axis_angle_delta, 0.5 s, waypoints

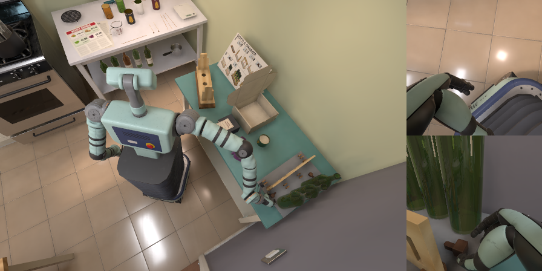R -148 -781 839, 55 -45 -71, -64 -77 0, 21, tips 13 16 104, 13 63 105, 5 36 63. L 32 267 468, 15 -77 -62, -1 -63 78, 81, tips 13 10 103, 18 -89 104, 3 -90 105. Base. Camera -405 -360 2036, 43 5 -90, 19 -98 4

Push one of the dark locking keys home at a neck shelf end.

right position: 1.1 -0.9 -1.4; rotation: 0.85 -0.24 -0.48 0.4; gripper: 2.1; thumb: 0.0 0.1 0.0; middle: 0.0 0.0 0.0
left position: 0.0 0.0 0.0; rotation: -0.83 0.56 0.00 0.1; thumb: 0.0 0.0 0.0; index: 0.0 0.0 0.0; middle: 0.0 0.0 0.0
base: 0.0 0.0 0.0
